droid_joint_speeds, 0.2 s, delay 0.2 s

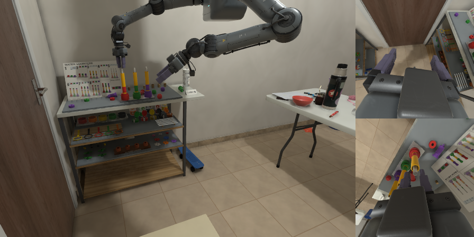R joints 84 8 -127 36 -61 26 61, 647 -217 1093, 0 0 -100, 91 -41 0, 27. L joints -47 43 -3 135 10 -38 36, 357 320 1124, 78 0 -62, 0 -100 0, 94. Torso joints 692. Base. Camera 326 1249 1326, -5 -91 -41, -100 6 0

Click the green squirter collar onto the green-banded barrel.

[0.00, 0.00, 0.00, 0.00, 0.00, 0.00, 0.00, 0.71, -0.01, 0.00, 0.01, 0.00, 0.00, 0.00, 0.00, 0.00, 0.000, -0.008, -0.021, 0.10]
